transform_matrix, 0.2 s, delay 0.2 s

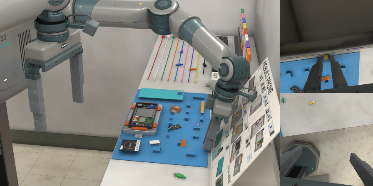R 523 -324 314, 0 0 -100, 0 -100 0, 128. L 725 128 22, -21 -6 -97, 28 -96 0, 20. Base. Camera 1047 -1011 768, -39 81 -44, 90 43 -1
right matrix: 1.000 -0.001 -0.002 0.523 -0.001 -1.000 0.000 -0.324 -0.002 0.000 -1.000 0.314; gripper: 0.128
left matrix: 0.935 0.283 -0.215 0.725 0.276 -0.959 -0.063 0.128 -0.224 0.000 -0.975 0.022; gripper: 0.020
base: 0.000 0.000 0.000

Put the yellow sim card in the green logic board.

left matrix: 0.934 0.284 -0.215 0.725 0.276 -0.959 -0.063 0.128 -0.224 0.000 -0.975 0.013
